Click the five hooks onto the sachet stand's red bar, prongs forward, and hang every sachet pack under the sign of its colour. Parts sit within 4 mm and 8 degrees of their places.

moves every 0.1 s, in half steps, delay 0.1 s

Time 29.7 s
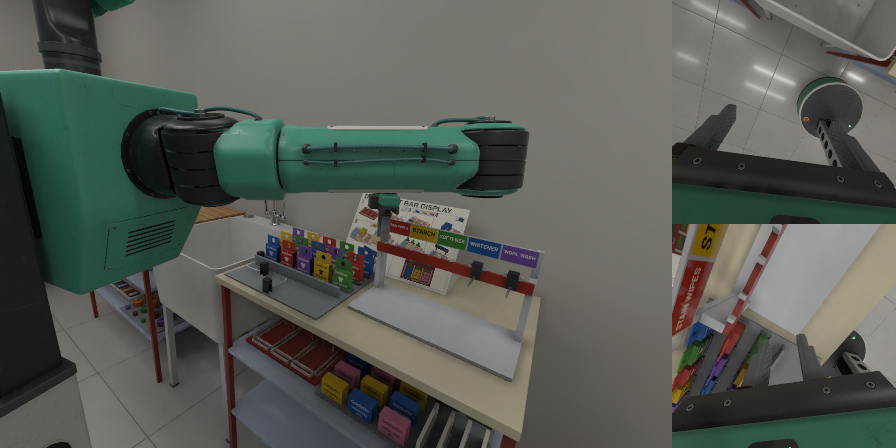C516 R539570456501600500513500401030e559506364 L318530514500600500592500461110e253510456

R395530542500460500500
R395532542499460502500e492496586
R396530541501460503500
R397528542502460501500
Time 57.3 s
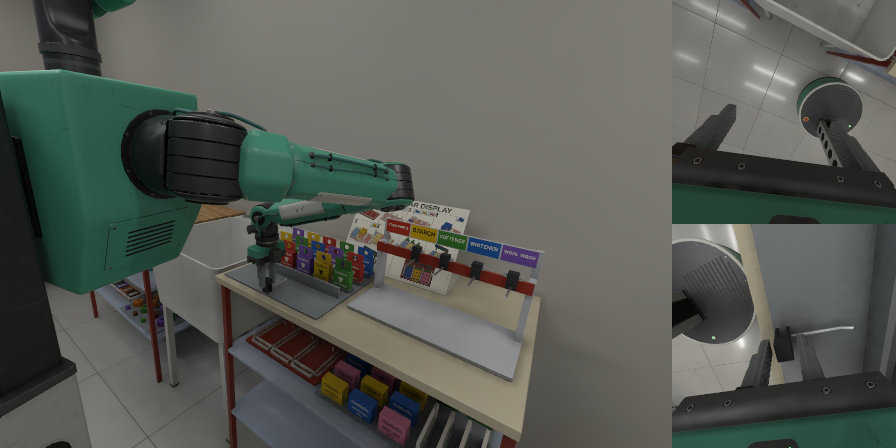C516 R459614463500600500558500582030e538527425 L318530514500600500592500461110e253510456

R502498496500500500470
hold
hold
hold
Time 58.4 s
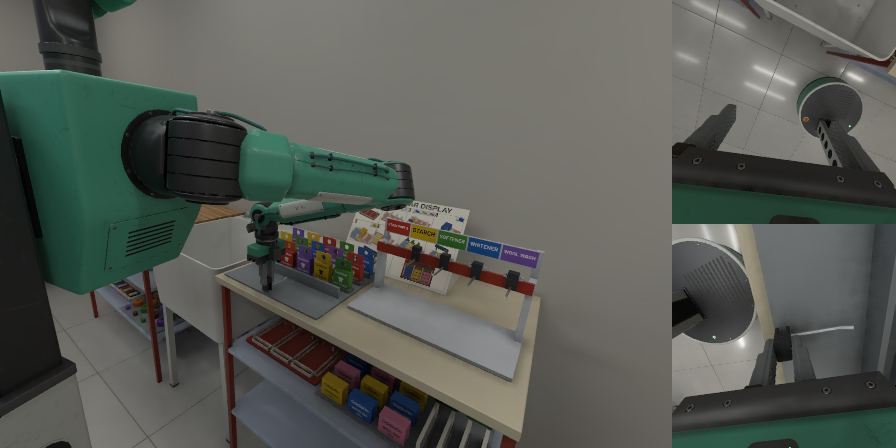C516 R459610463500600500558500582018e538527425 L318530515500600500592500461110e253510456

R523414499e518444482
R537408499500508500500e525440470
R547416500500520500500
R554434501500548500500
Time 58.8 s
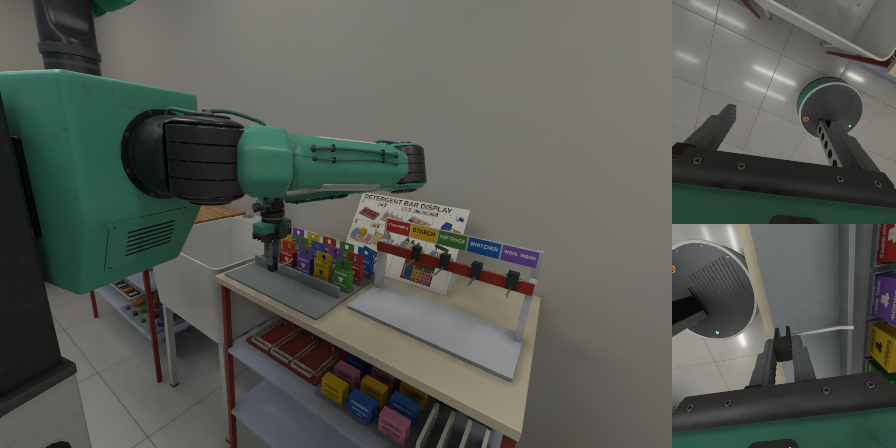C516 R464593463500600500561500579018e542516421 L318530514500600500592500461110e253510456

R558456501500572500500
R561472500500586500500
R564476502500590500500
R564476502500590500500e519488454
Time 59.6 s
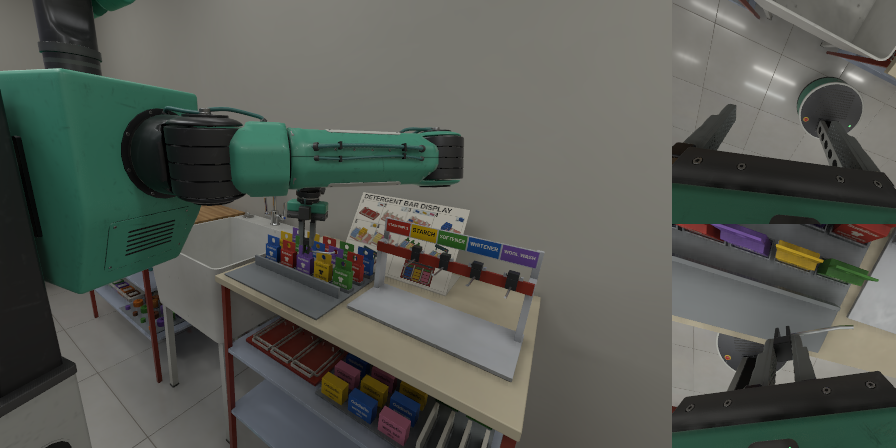C516 R488580465500600500599500484018e553509400 L318530515500600500592500461110e253510456

R564478502500590500500
R564478502500588500500
R564478502500588500500e509492466
R565476500498588499500e507488470
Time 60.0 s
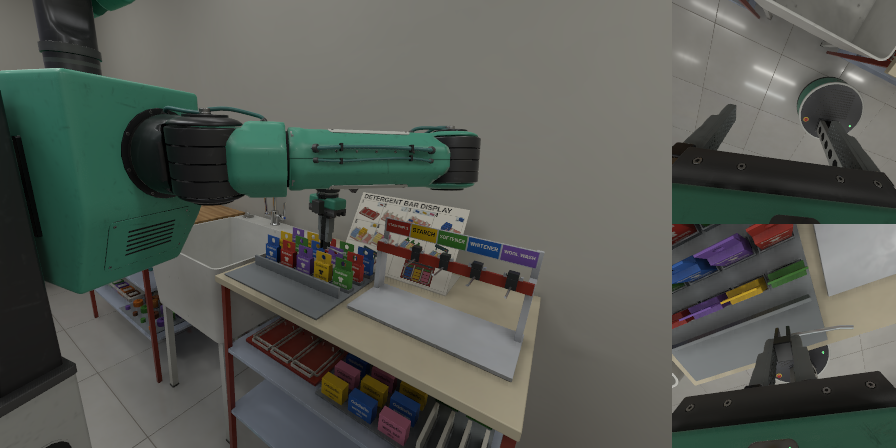C516 R504576466499600500563501422018e556508391 L318530514500600500592500461110e253510456

R565476500498588499500e505488473
R564476502500590500500
R564476502501590498500
R564478502501588498500
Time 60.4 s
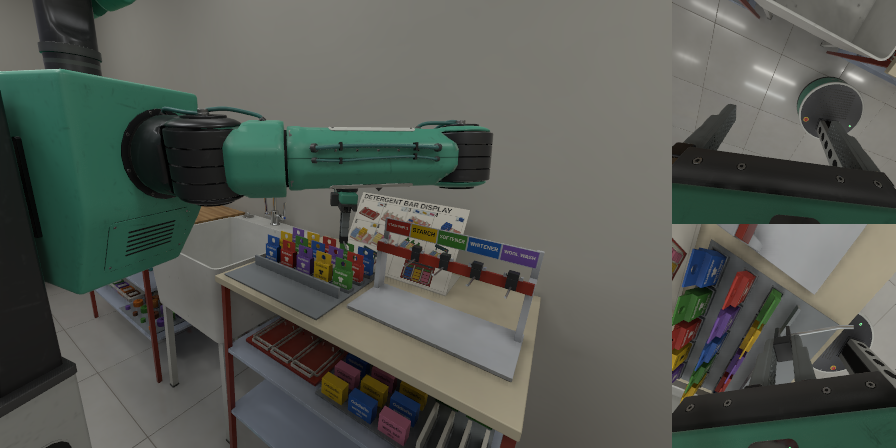C516 R515571466499600500512500401018e557506384 L318530514500600500592500461110e253510456

R567478501500586500500
R571482503500576500500
R580488503500562500500
R594494506500536500500e501498489
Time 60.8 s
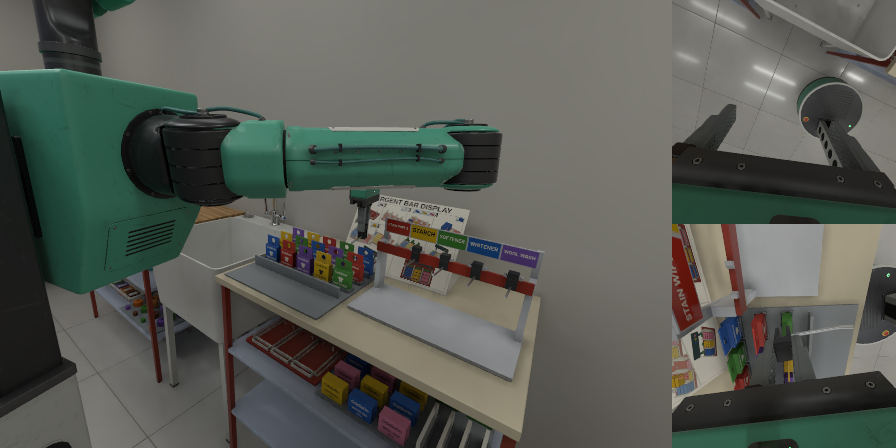C516 R532567467500600500448500415018e558506379 L318530514500600500592500461110e253510456

R600500507500512500500e501496489
R587502507
R560502502501500498500
R530500500
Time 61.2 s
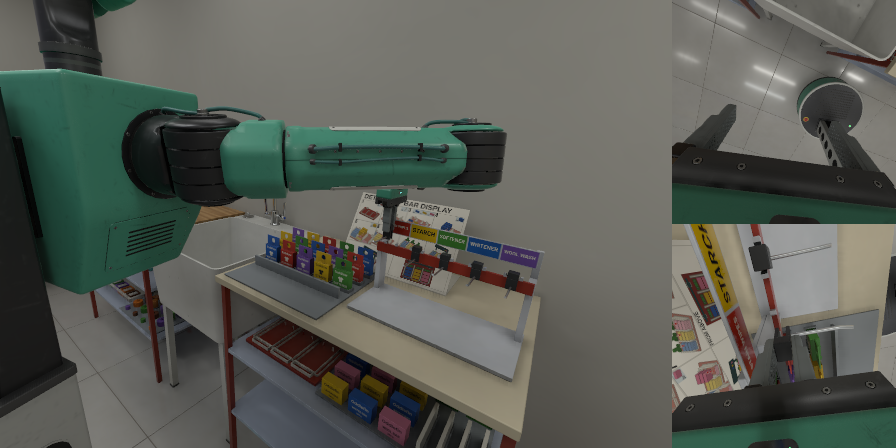C516 R550567469499600500439499421018e558506376 L318530514500600500592500461110e253510456

R508500497
hold
R499498497
hold
hold
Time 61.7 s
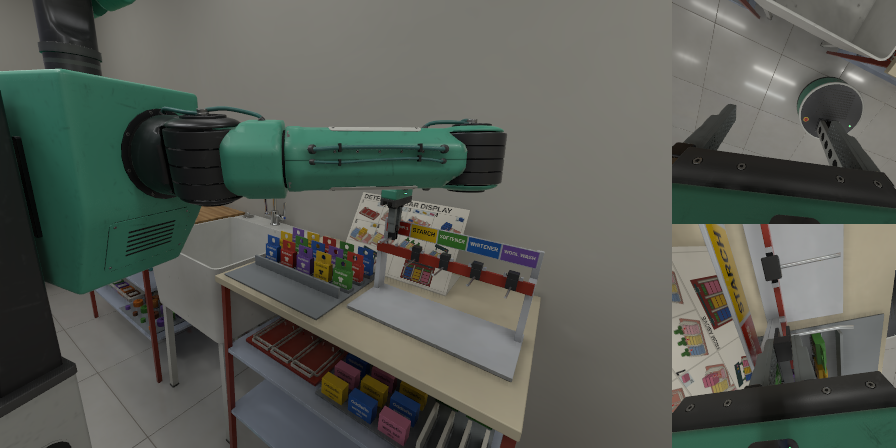C516 R553568469500600500439500421018e558506376 L318530514500600500592500461110e253510456

R499508497498500499500
R497518496496500495500
R497524496
R498524499
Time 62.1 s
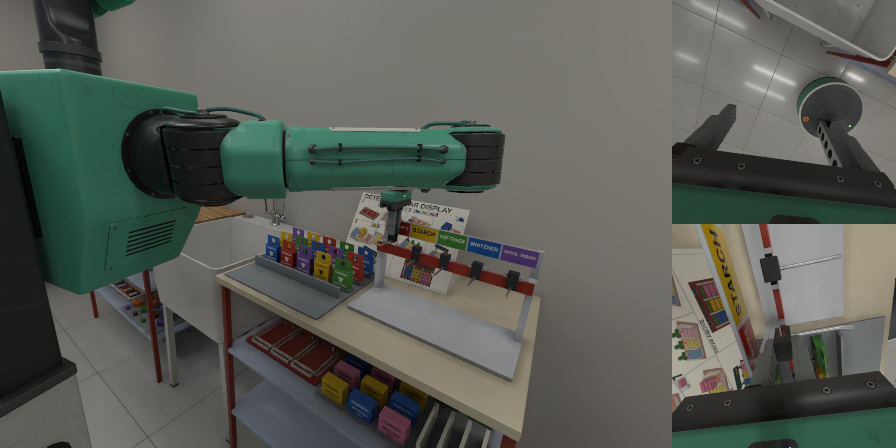C516 R552570469502600498439500421018e558507377 L318530514500600500592500461110e253510456

R499526497 L499498497
R499530497
R499532497
R501534498
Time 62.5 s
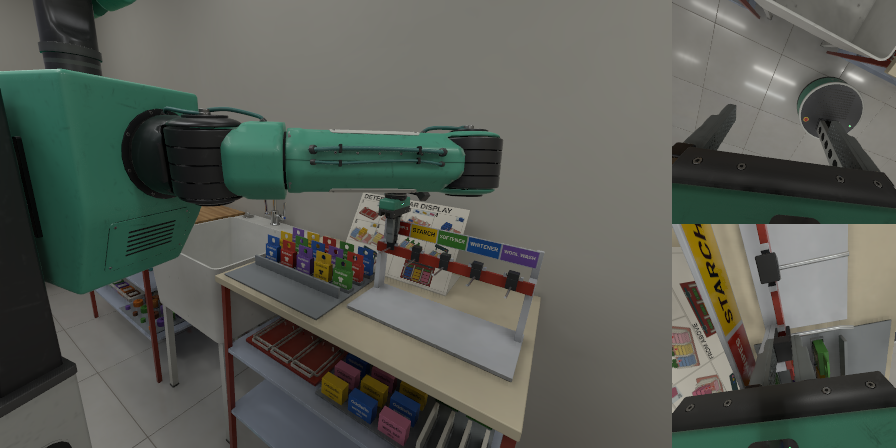C516 R552576469502600498439500421018e558509378 L318530514500600500592500461110e253510456

R500532500
R499530497
R502532496
hold
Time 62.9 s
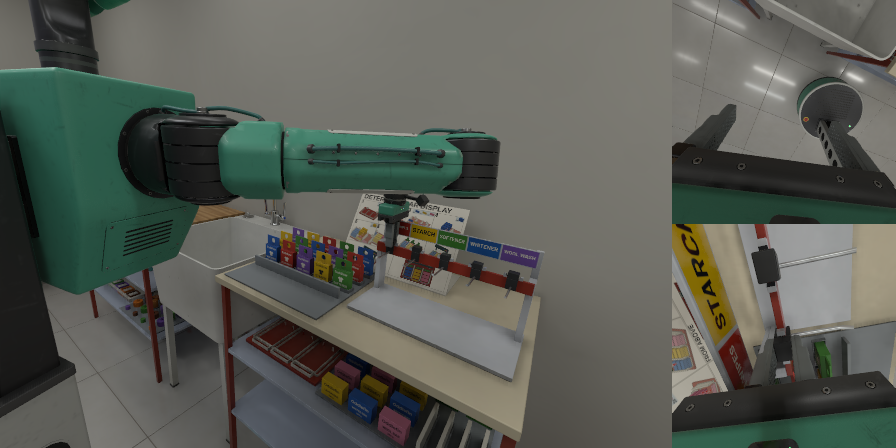C516 R552579469502600499439501421018e558510378 L317530514500600500592500461110e253510456

hold
hold
R502514496
R501500498
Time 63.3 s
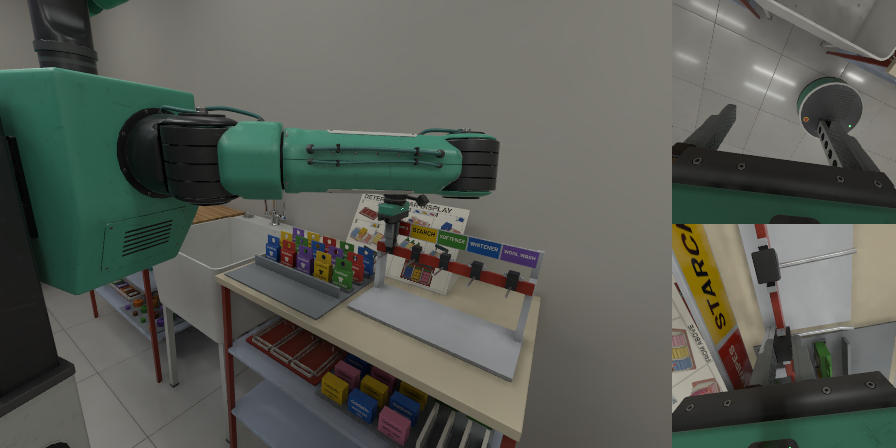C516 R552579469502600499439500421018e558510378 L317530514500600500592500461110e253510457

R501496498
hold
hold
hold
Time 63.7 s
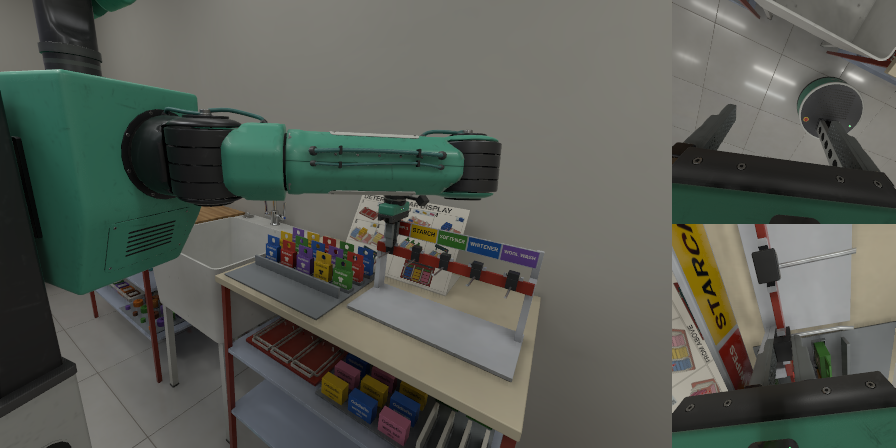C516 R552579469502600498439500421018e558510378 L318530514500600500592500461110e253510457

R501496498500500500512
hold
hold
hold
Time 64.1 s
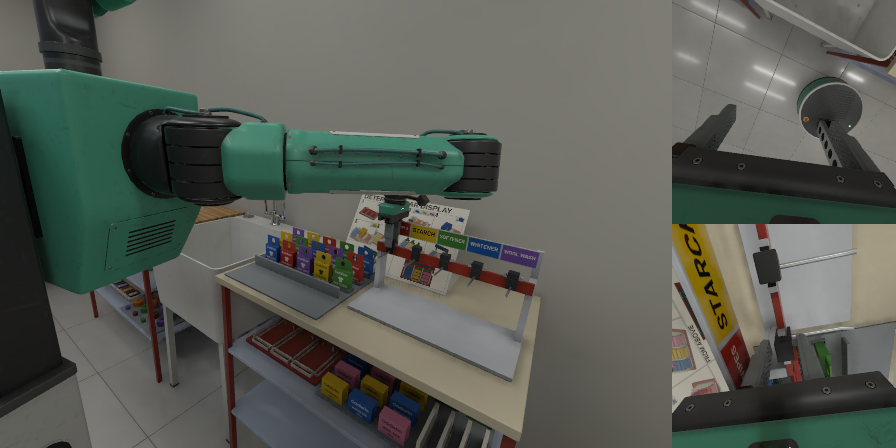C516 R552579469502600498439500421030e558510378 L318530514500600500592500461110e253510456

R499494497
R499472497
R496450495498496499500e499480502
R483446489497484494500e499478502
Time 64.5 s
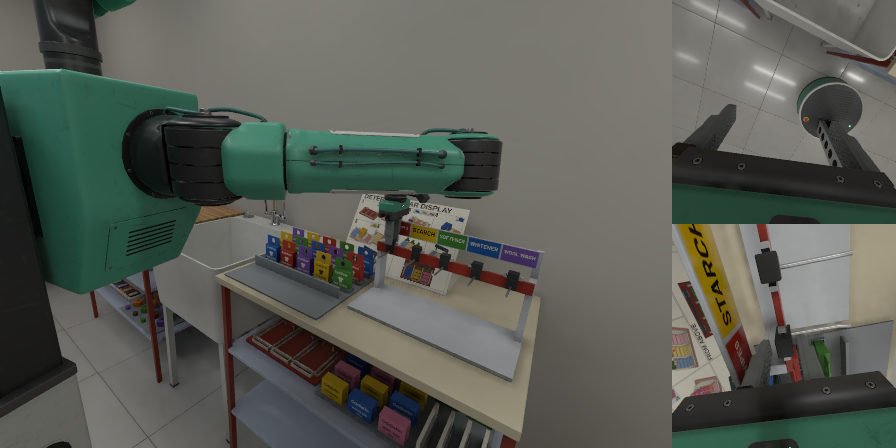C516 R552575469502600498439500420030e558509378 L318530514500600500592500461110e253510456

R465458480495466488500e498478504
R444478469492442480500
R427494462489422474540
R418510467491414469500
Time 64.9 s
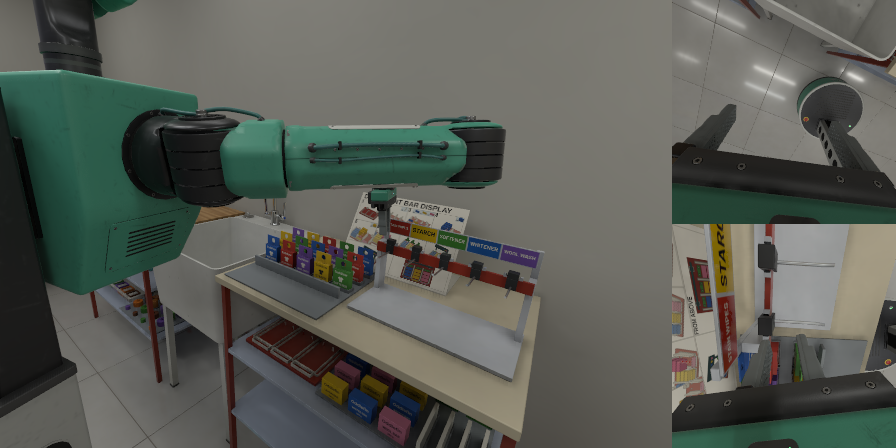C516 R544568465513599496466501406030e558505377 L318530514500600500592500461110e253510456

R416520475497412467500
R415530485503412468500e500502513
R416534493508412468500e499506515 Le503498504
R416540497513412471500e498516512
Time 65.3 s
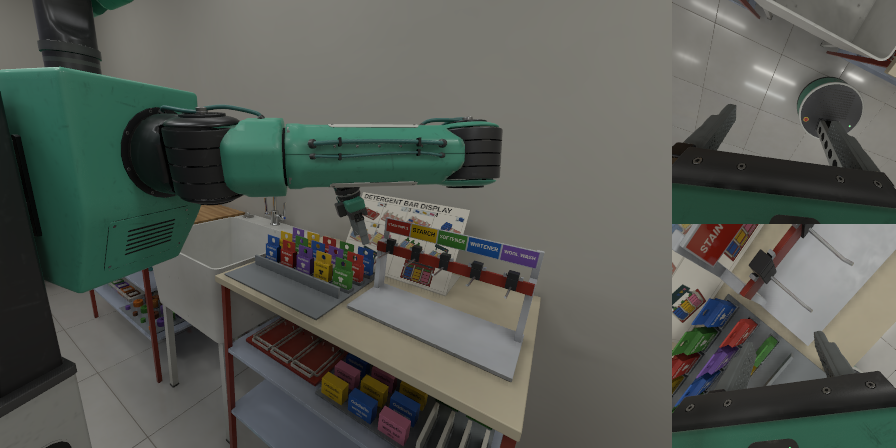C516 R526573461535593511529500404070e558505378 L318530515500600500592500461110e253509456

R418544502516414474500e502524505
R437550513516430481500e502526505
R460562520515448488500e502530510
R490560524510472494500
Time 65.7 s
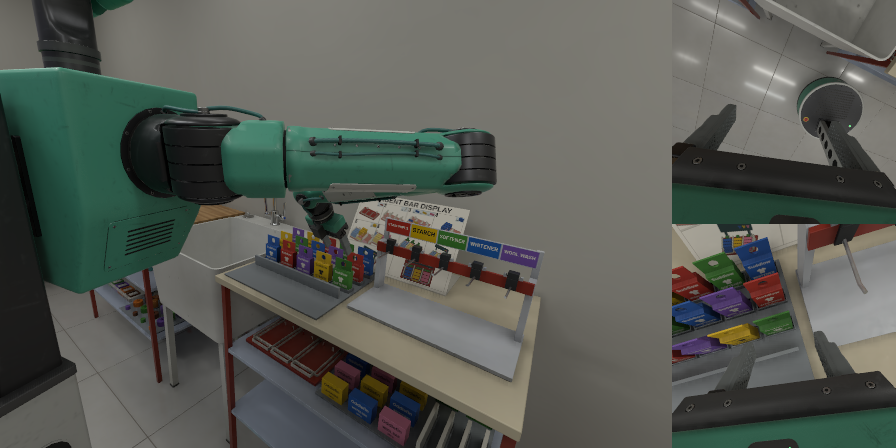C516 R511583462536584541576500435070e558509380 L318530514500600500592500461110e253509456

R508546524503490499500
R511528514
hold
hold
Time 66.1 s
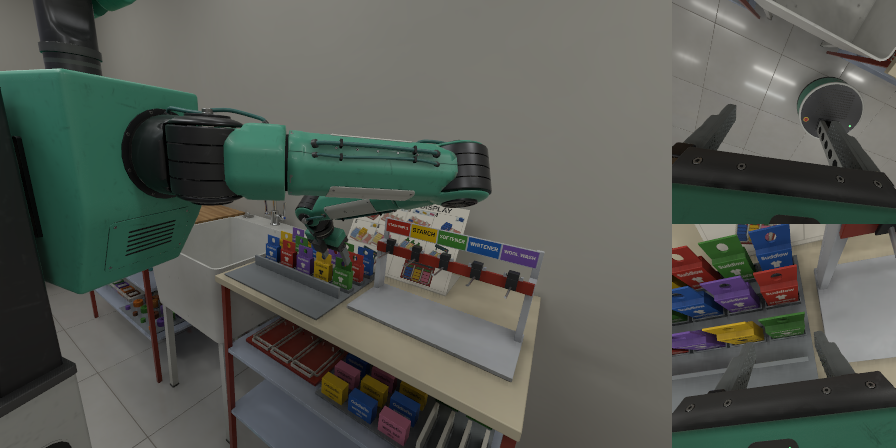C516 R512591467534582546581500441070e558514383 L318530515500600500592500461110e253510456

hold
hold
R508514506
R513530514
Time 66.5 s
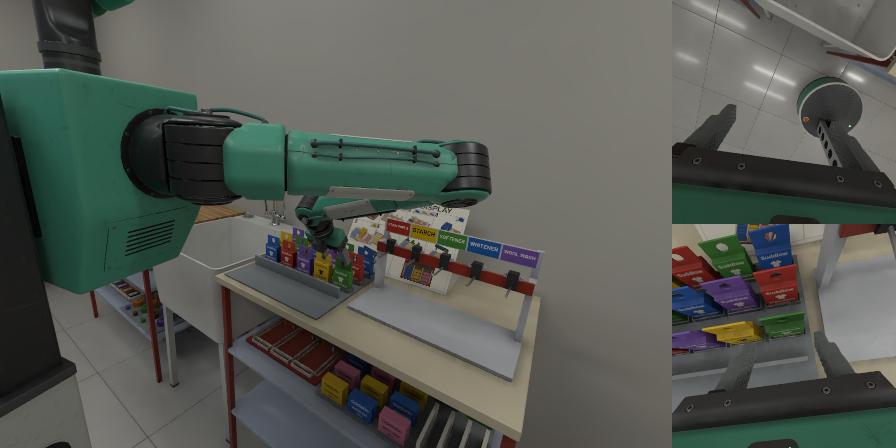C516 R512591466534582546581500441070e558514383 L318530514500600500592500461110e253510456

R517540520500502500500
R517538520e495512522
R515536519e496508521
R514530516
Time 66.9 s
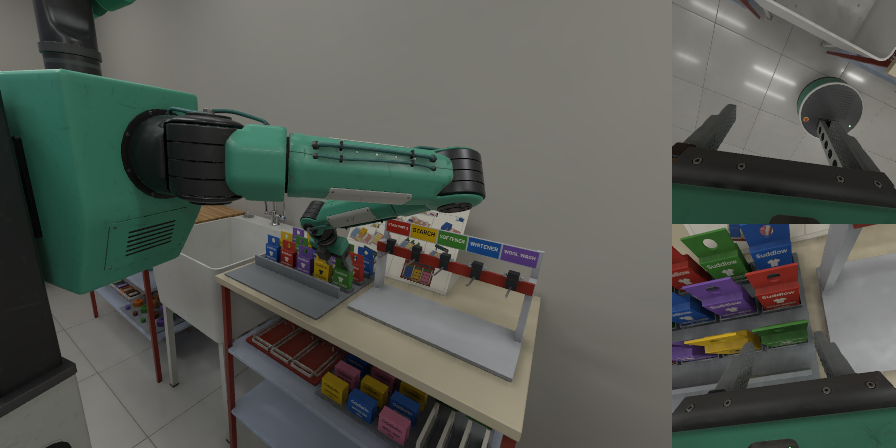C516 R515600471534582546580500441070e557517386 L318530514500600500592500461110e253510456

R512528515
R510526512
R506514505
hold
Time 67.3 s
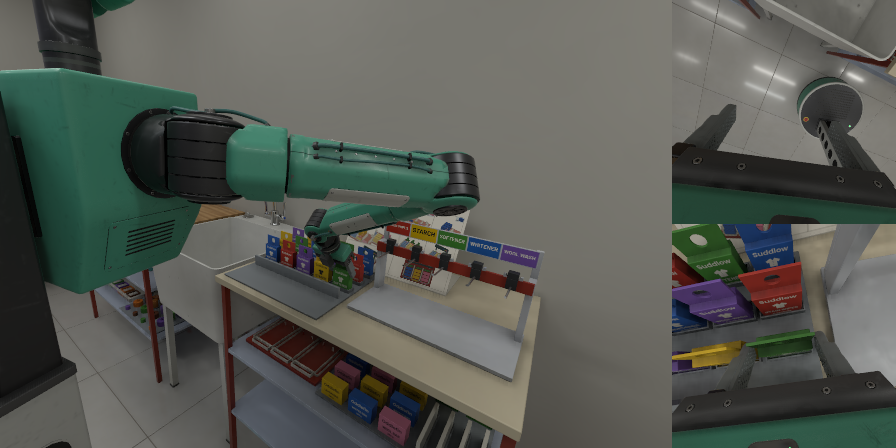C516 R517606474534582546580500441070e556519389 L318530514500600500592500461110e253510456

hold
R499498497500500500497
R501498498500500500496
hold
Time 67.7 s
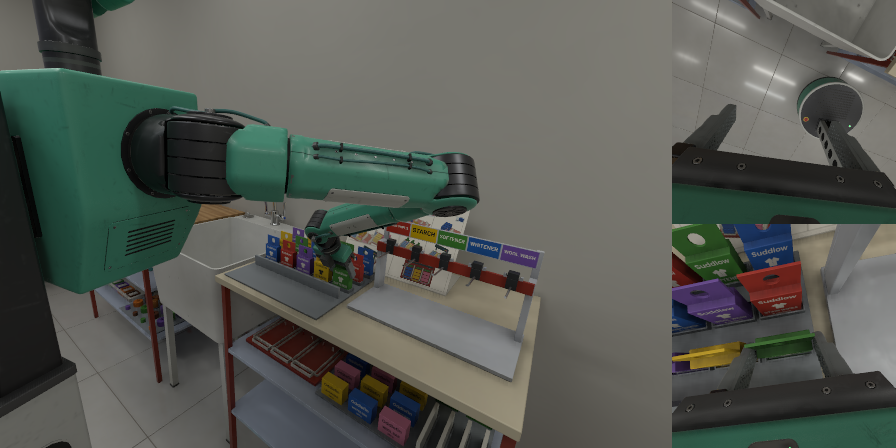C516 R517606474534582546580500441066e556519389 L318530514500600500592500461110e253510456

R501498498502500501497
hold
R499500497500500500497
hold
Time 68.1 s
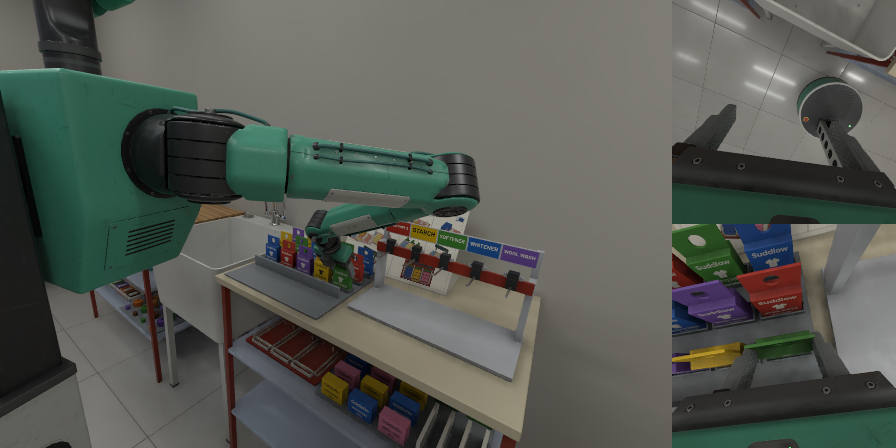C516 R517606474534582546580500441062e556519388 L318530514500600500592500461110e253510456

hold
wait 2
R500478496
R499454493
R498430483e508464475
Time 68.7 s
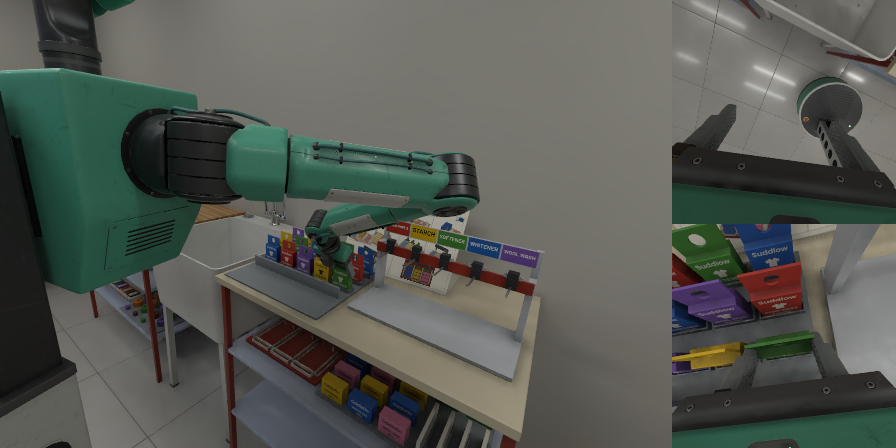C516 R517605474534582546580500441062e556519388 L318530514500600500592500461110e253510456

R494424468
R493442444
R498470425
R529490418
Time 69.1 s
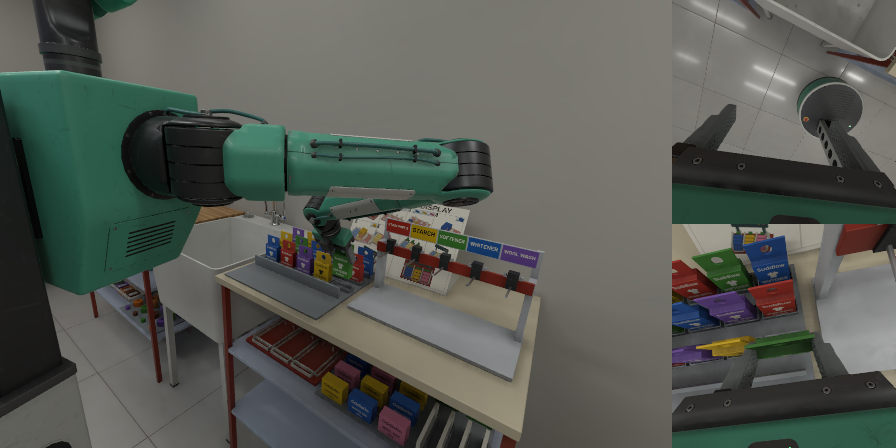C516 R516591468534582546580500441062e558513380 L318530514500600500592500461110e253510456

R563498422e504494378
R587500428
R596498432500502500500
R600500433
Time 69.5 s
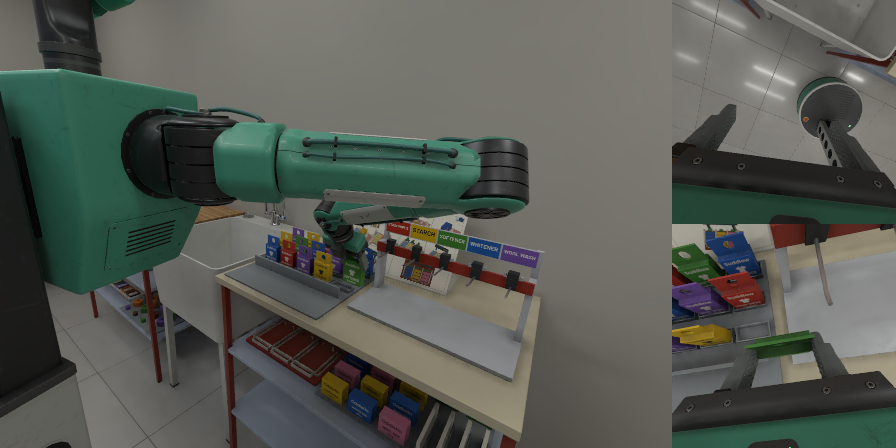C516 R527590452534582546580500441062e559513356 L318530514500600500592500461110e253510456

R598498433
R598498433
R598498433
R598498433501502498500e456510407
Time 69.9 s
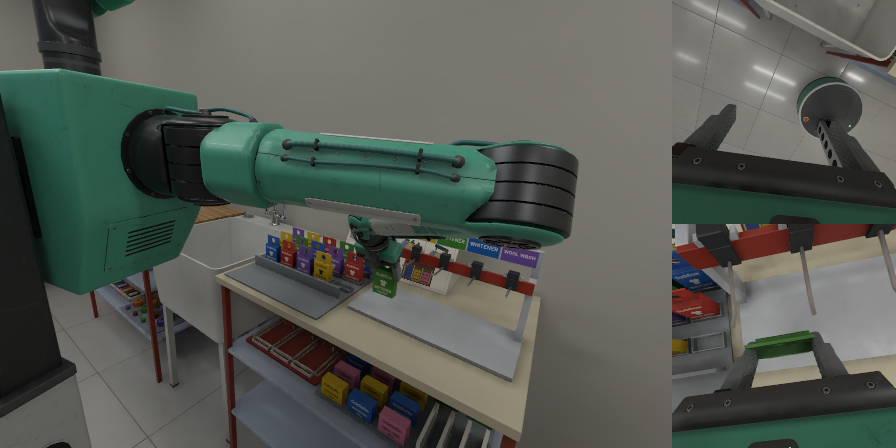C516 R547590439534582545580500440062e552514329 L318530514500600500592500461110e253510457

R592498435
R574498448
R551500463
R525498482
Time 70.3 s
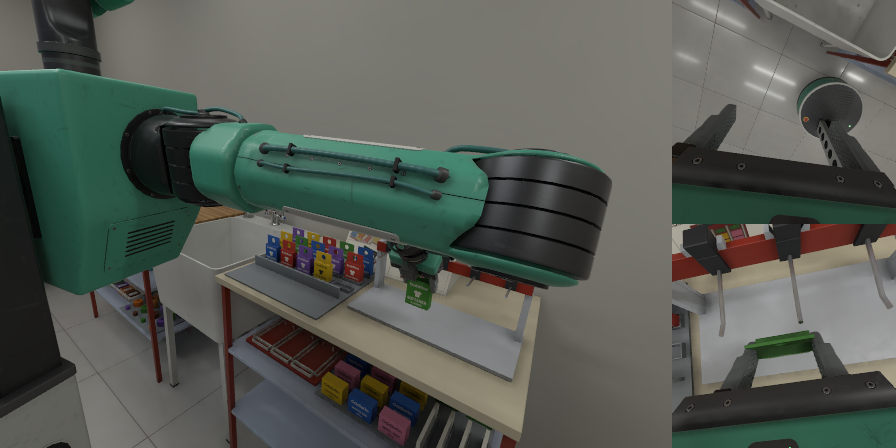C516 R566590426535582546580500439062e544515313 L318530514500600500592500461110e253510457

hold
hold
hold
R499498497
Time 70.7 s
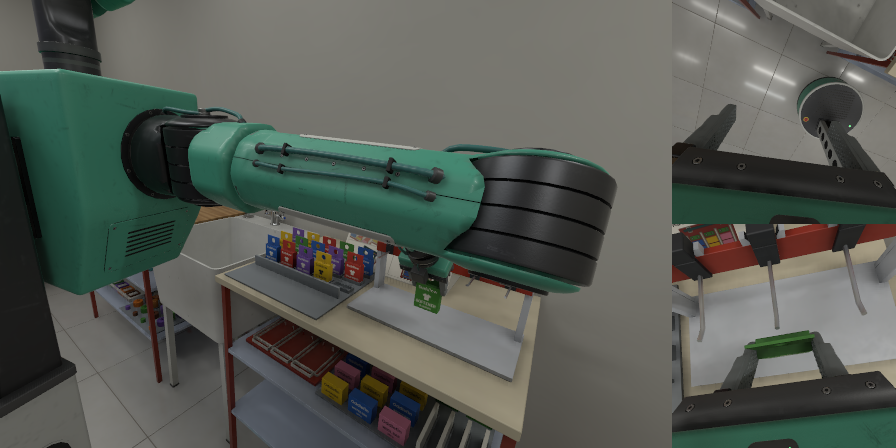C516 R570590424535582545579500439062e543515311 L318530514500600500592500461110e253510457

hold
R504498505502500501500
R511500514
R518502525
R523504530
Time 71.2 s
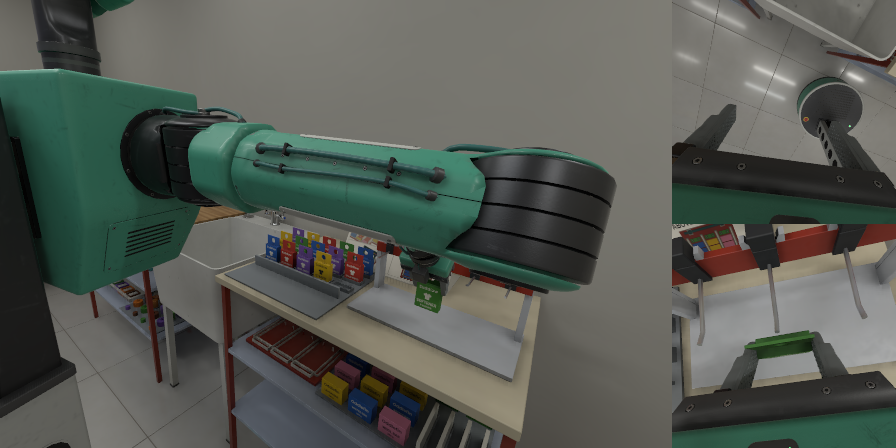C516 R571590425535582546579500439062e544515312 L318530514500600500592500461110e253510457

R525502533
R528500537
R530500538
R530500538
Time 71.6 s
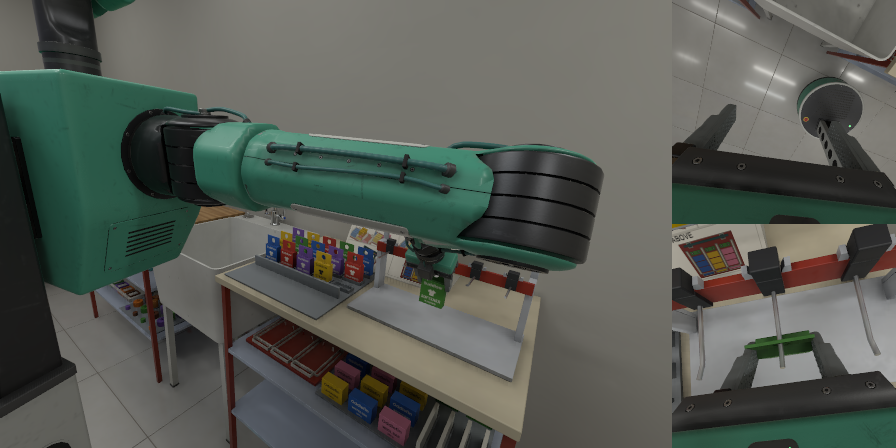C516 R576591432535582546580500439062e548514320 L318530514500600500592500461110e253510457

R526502532500500500500
R518506523
R510508512
hold
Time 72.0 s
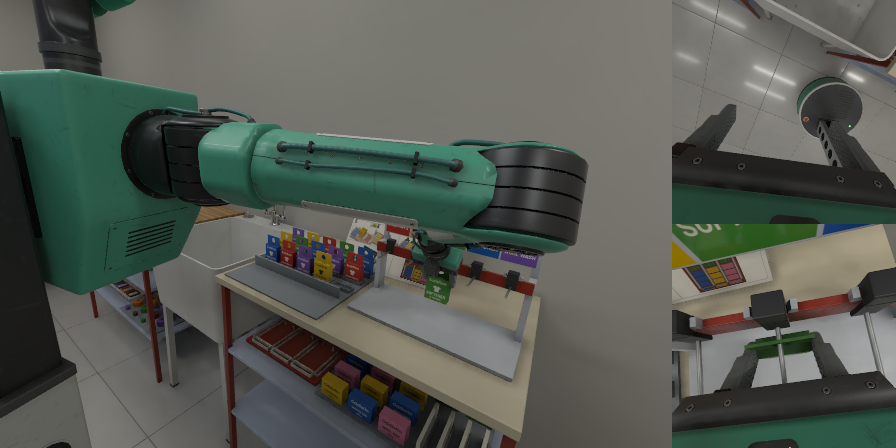C516 R582592439534582546580500439062e552514328 L318530514500600500592500461110e253510457

hold
hold
hold
R501500498500500500505
hold
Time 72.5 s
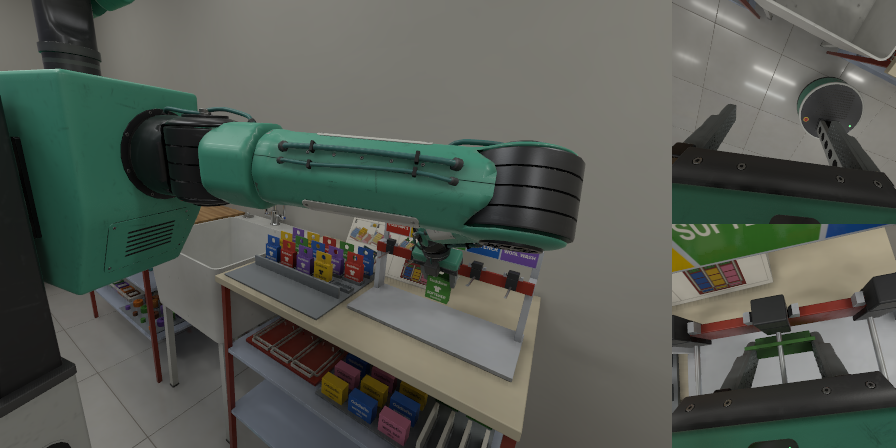C516 R582593440534582546580500439062e552514329 L318530514500600500592500461110e253510457

hold
R498498499
R493488492
R487468482
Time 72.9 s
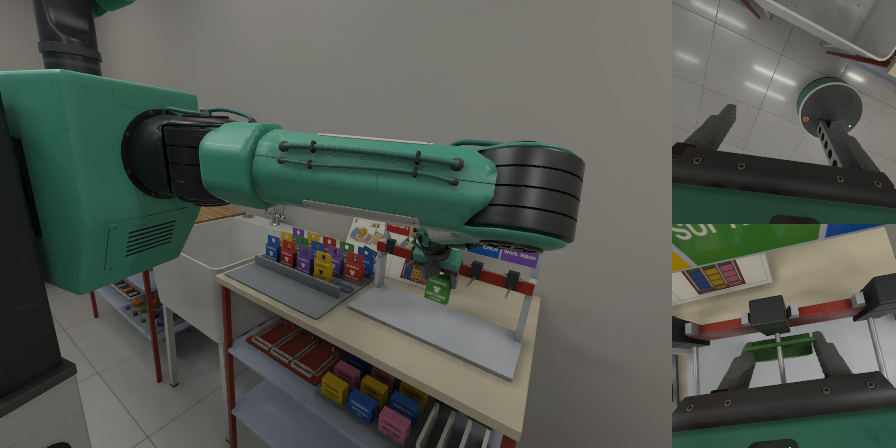C516 R582593440534582546579500439067e552514329 L318530514500600500592500461110e253510457

R477448470
R465430464
R448432473500500500503
R431448498
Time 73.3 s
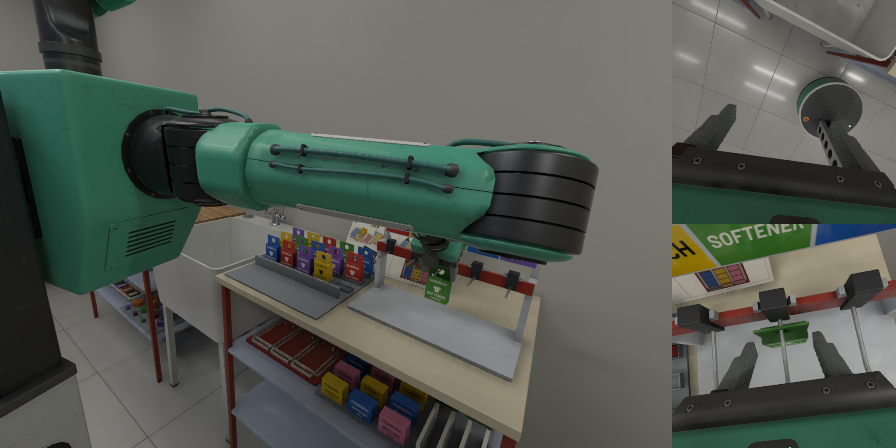C516 R578584435535582546579500439067e549514321 L318530514500600500592500461110e253510457

R416472527
R409490545
R403498553
R402502555500498500500
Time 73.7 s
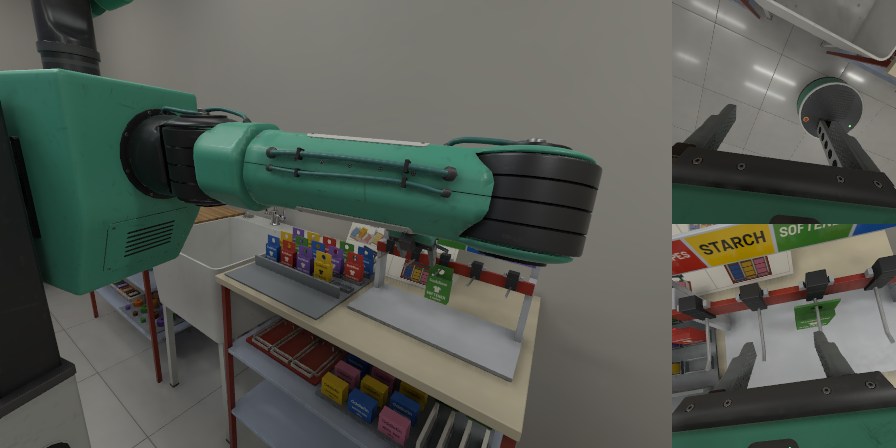C516 R562576439535582546579500439070e550514323 L318530514500600500592500461110e253510457

R402502555
R402500555e532486604 Le500500500
R402500555e528482616
R403498558e522482622
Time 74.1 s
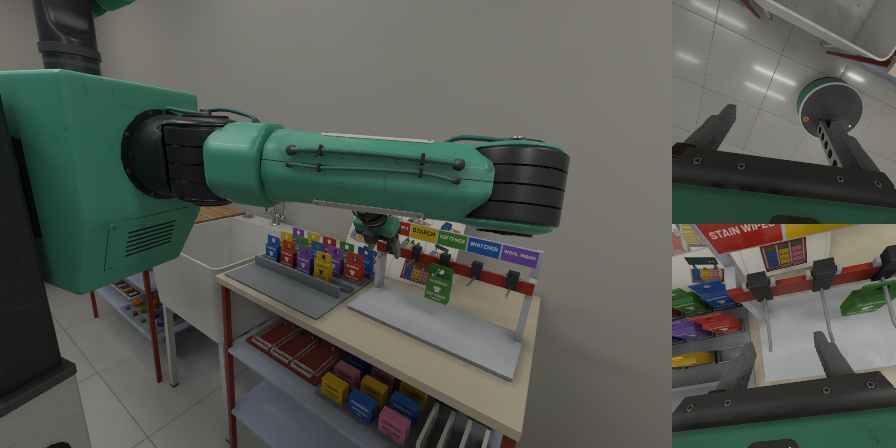C516 R541577451534582546580500440070e556512341 L318530514500600500592500461110e253510457

R400506554e514492629
R402508551500498500500e503496634
R400518545e496500633
R401530539500498500500e488510631
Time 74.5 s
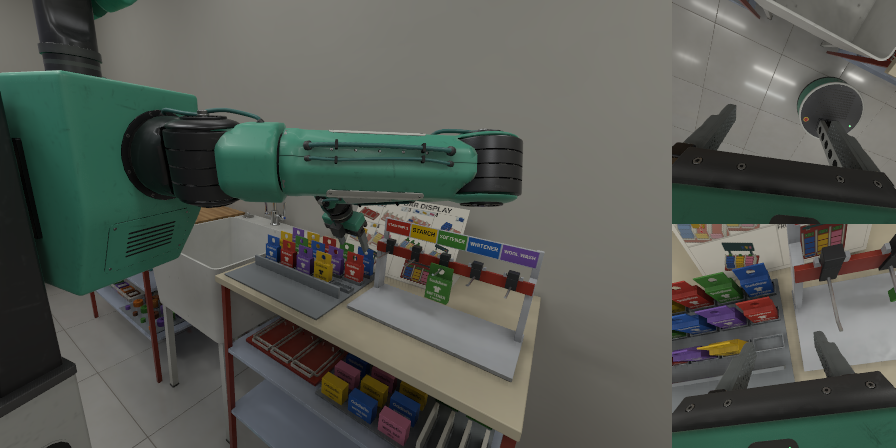C516 R521578463534582546580500440070e559510368 L318530515500600500592500461110e253510457

R406542539e478520633
R414548544e468528627
R436544546
R456536541
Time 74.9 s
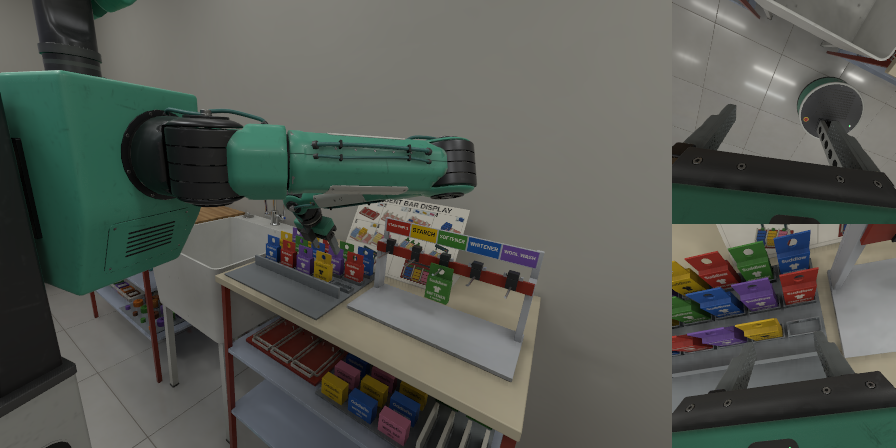C516 R501586472534582546580500441070e555513395 L318530514500600500592500461110e253510457

R477522527
hold
hold
hold
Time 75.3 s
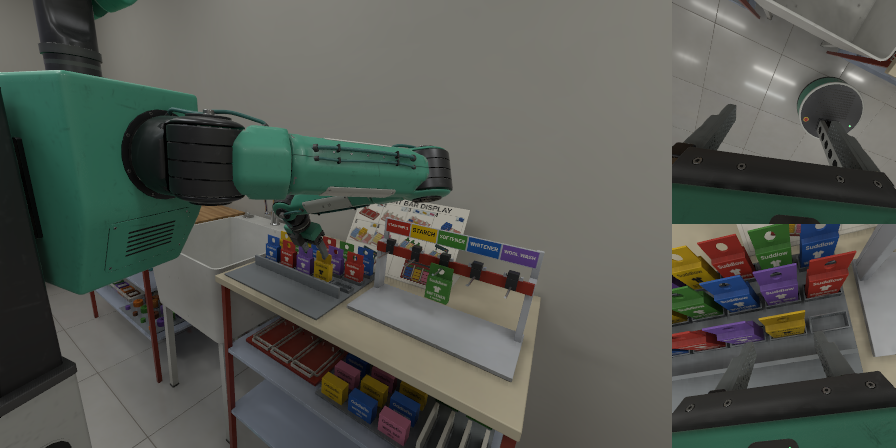C516 R495592478534582546580500441070e551517406 L318530515500600500592500461110e253510456

hold
R508514506
R515528515
R519538519
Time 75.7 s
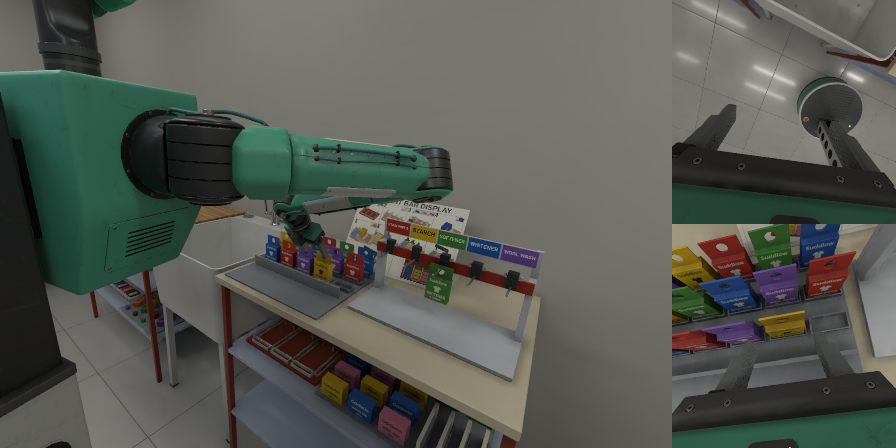C516 R496592479534582546581500441070e551517405 L318530514500600500592500461110e253510456

R519540519e495512509
R518536518
R514530516
R512528515
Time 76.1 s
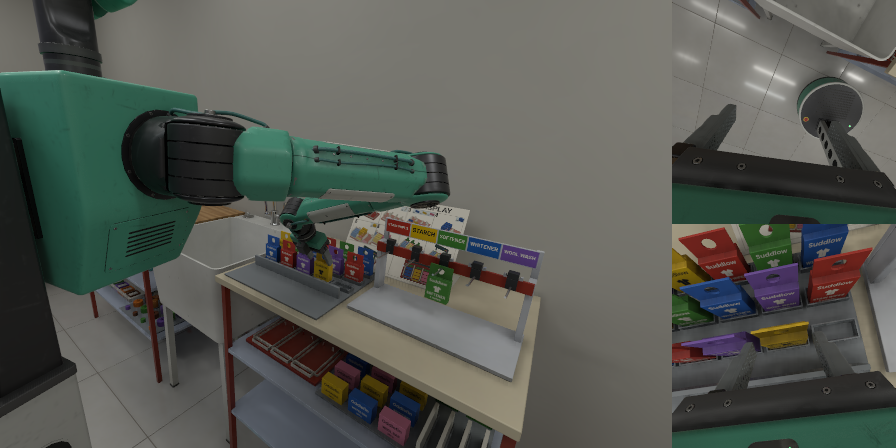C516 R499601483534582546581500441070e550520407 L318530514500600500592500461110e253510456

R511526513
R508514506
hold
hold
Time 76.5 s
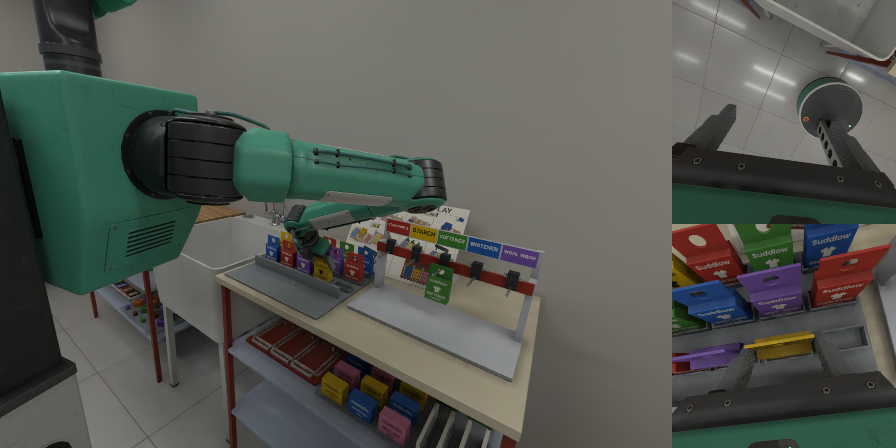C516 R502606486534582546581500441070e549523408 L318530515500600500592500461110e253510456

R499498497500500500497
R501498498500500500496
hold
R502498496500500500497
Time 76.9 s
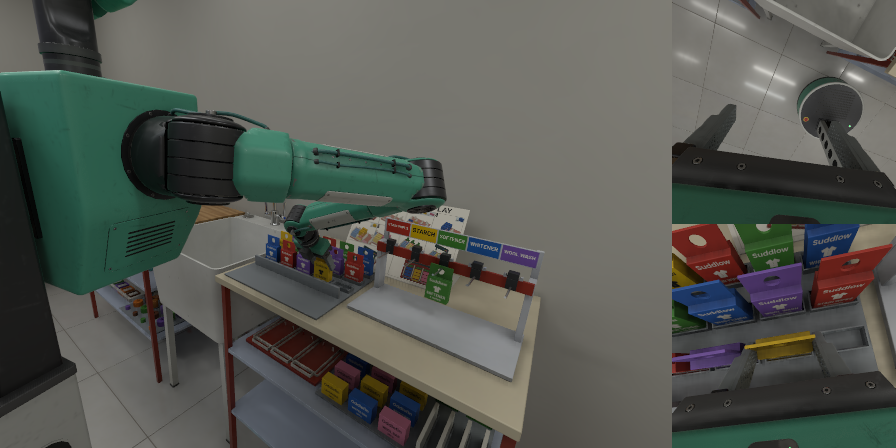C516 R501606486534582546581500441066e549523408 L318530514500600500592500461110e253510456

hold
R499500497500500500497
hold
hold
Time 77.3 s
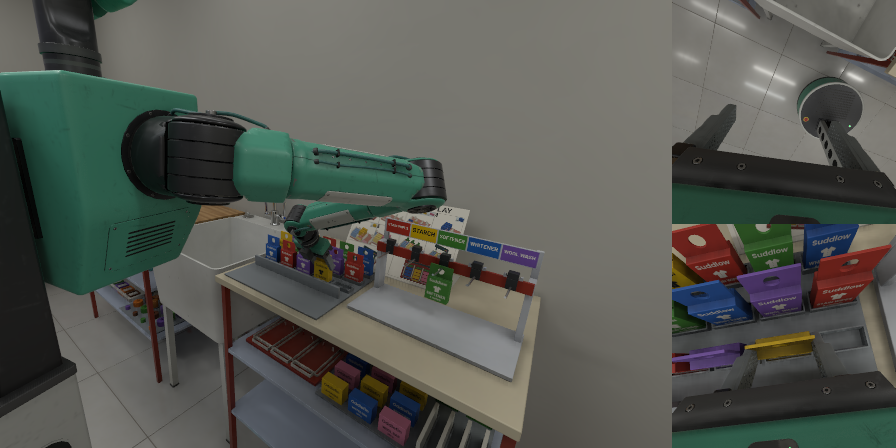C516 R501606486534582546581500441062e549523408 L318530514500600500592500461110e253510456

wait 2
R502480496
R503460495
R506436488e512462481
R511426474e517458468
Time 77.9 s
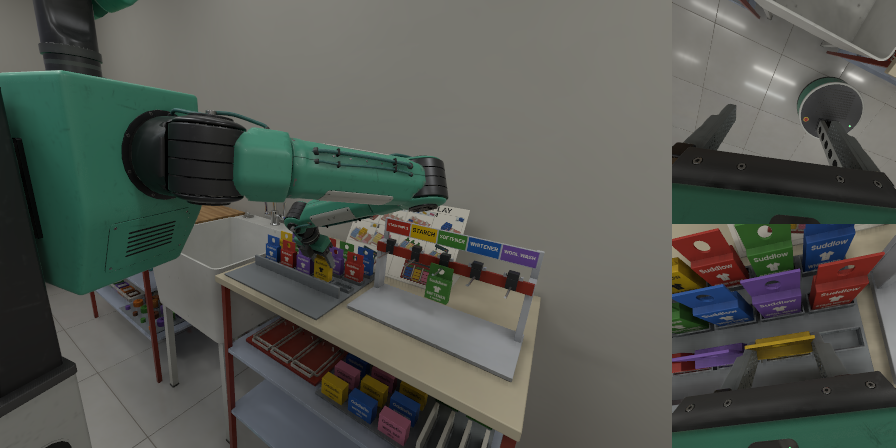C516 R502602486534582546581500441061e550521407 L318530515500600500592500461110e253510456

R525438452e525464443
R536464431e526482423
R549486415500502500500e527492404
R556494410e527492388
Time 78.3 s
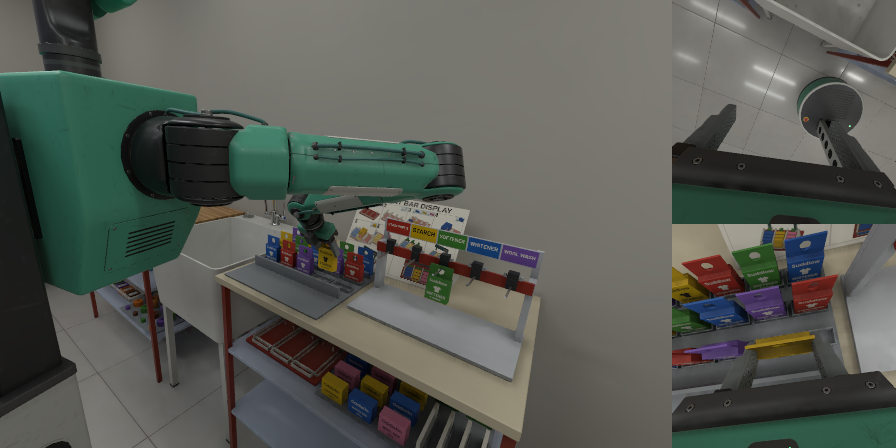C516 R506591477534582546581500441061e554515395 L317530514500600500592500461110e253510456

R565500410e521498373
R573498416e512496369
R582498425
R586500434
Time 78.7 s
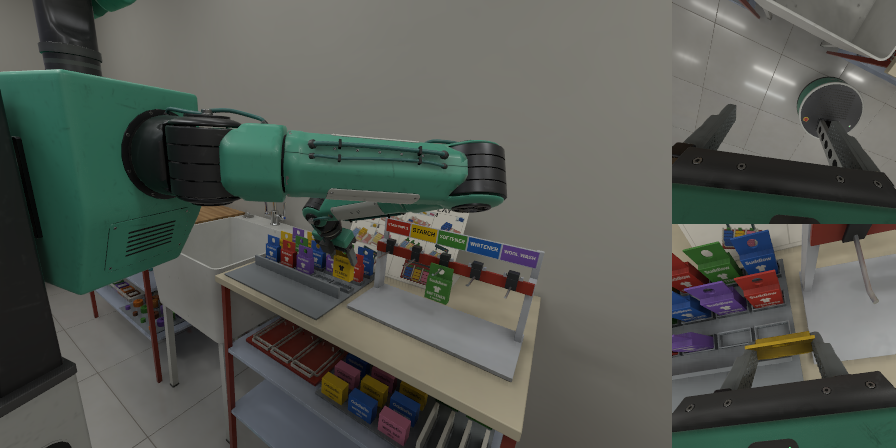C516 R519590459534582546580500440061e559513369 L318530514500600500592500461110e253510456

R591500437500502500500
R592500440
R591498441
R588498444
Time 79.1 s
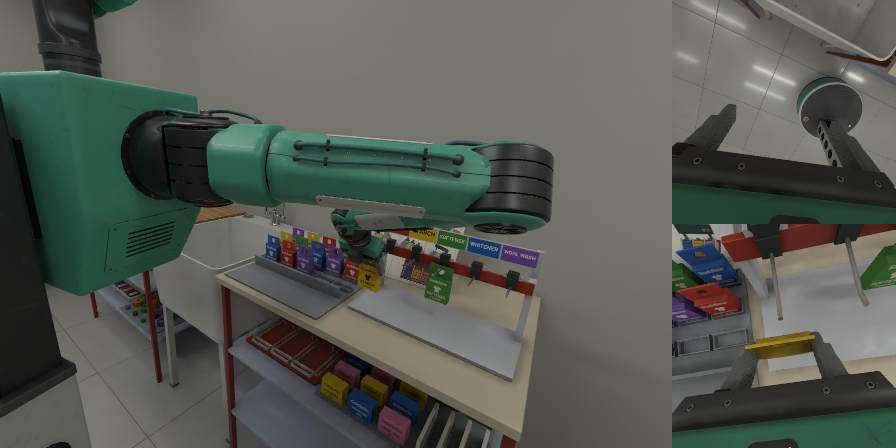C516 R538590446535582546580500440061e556514342 L318530514500600500592500461110e253510457

R569498454
R545498469501502498500
R522498484
R507498495
